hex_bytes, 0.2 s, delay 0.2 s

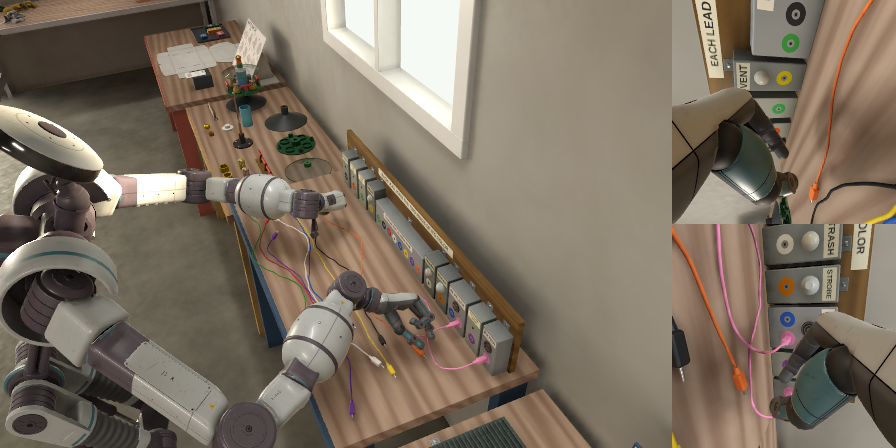R 159 1125 956, 55 63 -55, 72 -3 69, 10, tips 22 37 153, 24 80 155, 9 54 93. L -110 1119 1562, -30 63 71, -91 3 -41, 10, tips 21 -37 153, 23 -80 155, 9 -54 93. Base. Camera 1194, -4 61 79, 100 7 0

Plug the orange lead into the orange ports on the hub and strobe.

8A07F47F1862802850EB78008008008008008008008008007BB7F596076D80A791EA8800800800800800800800800800800800800
